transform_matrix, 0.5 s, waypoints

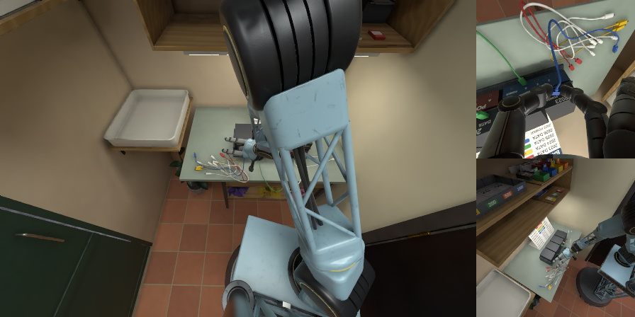R 524 327 156, 38 38 -84, -12 92 37, 10, tips 0 -16 174, 30 121 160, 0 17 177, -30 126 155. Base. Camera 7 224 896, 53 16 -83, 28 -96 0
matrix: -0.917 -0.115 0.381 0.524 0.042 0.923 0.381 0.327 -0.396 0.366 -0.842 0.156; gripper: 0.010; thumb: 0.000 -0.016 0.174; index: 0.030 0.121 0.160; middle: 0.000 0.017 0.177; ring: -0.030 0.126 0.155
base: 0.000 0.000 0.000

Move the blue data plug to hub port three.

matrix: -0.737 -0.251 0.628 0.536 -0.161 0.967 0.198 0.299 -0.657 0.045 -0.753 0.085; gripper: 0.000; thumb: 0.000 0.011 0.159; index: 0.030 0.126 0.155; middle: 0.000 -0.027 0.151; ring: -0.030 0.127 0.155
